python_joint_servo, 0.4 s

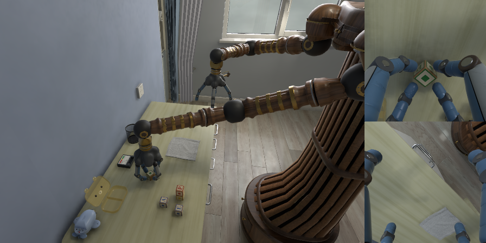R joints 55 74 -90 120 76 -98 -26, 585 -220 939, 0 0 -100, 0 100 0, 195, tips 0 -110 179, 109 0 179, 0 109 179, -109 0 179. L joints -18 60 64 51 -51 -89 30, 857 309 775, 0 0 -100, -54 -84 0, 48, tips 0 34 179, 33 0 179, 0 -34 179, -34 0 179. Torso joints 323. Camera 543 968 1588, 17 -80 -57, -98 -20 -2
right.servo_j([0.956, 1.296, -1.570, 2.086, 1.327, -1.705, -0.458])
right.gripper.move(0.195)
right.move_thumb(0.000, -0.110, 0.179)
right.move_index(0.109, 0.000, 0.179)
right.move_middle(0.000, 0.109, 0.179)
right.move_ring(-0.109, 0.000, 0.179)
left.servo_j([-0.315, 1.050, 1.121, 0.897, -0.895, -1.553, 0.529])
left.gripper.move(0.048)
left.move_thumb(0.000, 0.034, 0.179)
left.move_index(0.033, 0.000, 0.179)
left.move_middle(0.000, -0.034, 0.179)
left.move_ring(-0.034, 0.000, 0.179)
torso.move(0.323)

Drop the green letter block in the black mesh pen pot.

left.servo_j([-0.311, 1.046, 1.129, 0.884, -0.895, -1.534, 0.532])
